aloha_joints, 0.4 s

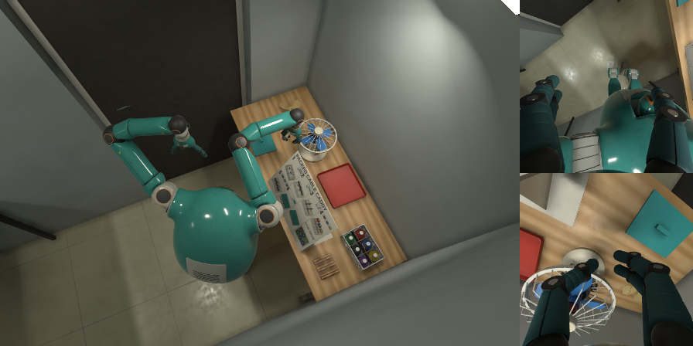R joints 144 -8 123 97 72 84 63, 516 -274 202, 5 2 -100, 45 89 4, 21, tips 0 -20 145, 12 18 147, -12 18 147. L joints 136 81 -63 126 -42 104 -5, 277 180 348, -1 0 -100, 0 -100 0, 126, tips 0 75 145, 12 -74 147, -12 -74 147. Torso joints 432. Base. Camera -341 -245 1681, 40 6 -92, 18 -98 1
[2.372, 1.418, -1.093, 2.206, -0.735, 1.814, -0.089, 1.00, 0.000, 0.075, 0.145, 0.012, -0.074, 0.147, -0.012, -0.074, 0.147, 2.517, -0.131, 2.154, 1.693, 1.249, 1.473, 1.093, 0.17, 0.000, -0.020, 0.145, 0.012, 0.018, 0.147, -0.012, 0.018, 0.147, 0.432, 0.000, 0.000, 0.000]

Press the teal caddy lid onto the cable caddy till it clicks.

[2.367, 1.419, -1.095, 2.208, -0.738, 1.810, -0.091, 1.00, 0.000, 0.075, 0.145, 0.012, -0.074, 0.147, -0.012, -0.074, 0.147, 2.449, -0.204, 2.275, 1.511, 1.316, 1.431, 0.880, 0.17, 0.000, -0.020, 0.145, 0.012, 0.018, 0.147, -0.012, 0.018, 0.147, 0.433, 0.000, 0.000, 0.000]
